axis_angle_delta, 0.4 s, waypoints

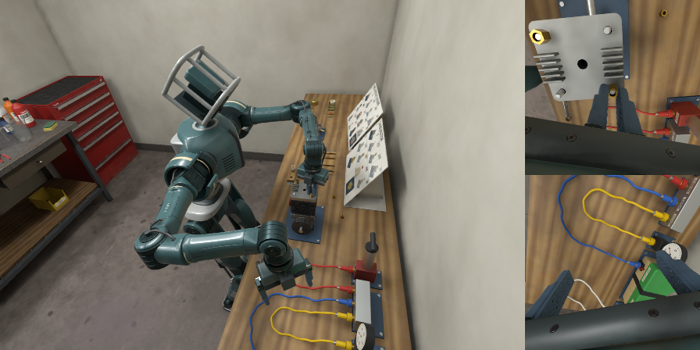R 452 -483 309, 12 -1 -99, 82 57 9, 110. L 451 -25 233, 0 1 -100, 96 -29 0, 12. Base. Camera 548 -825 992, -27 73 -63, 96 28 -9

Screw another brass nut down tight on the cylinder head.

right position: 0.0 0.0 0.0
left position: 0.1 0.0 0.0; rotation: 0.00 0.01 -1.00 51.6; gripper: 0.0
base: 0.0 0.0 0.0
